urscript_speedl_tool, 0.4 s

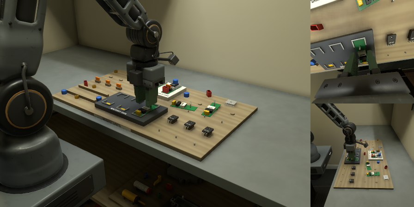R -31 359 785, 0 100 0, 75 0 -66, 28. Base. Camera 426, -1 43 90, 100 2 0

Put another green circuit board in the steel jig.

speedl(in_tool([0.108, 0.043, -0.003, 0.00, 0.01, 1.27]), a=5)
rq_move(172)
set_base([0.000, 0.000, 0.000])
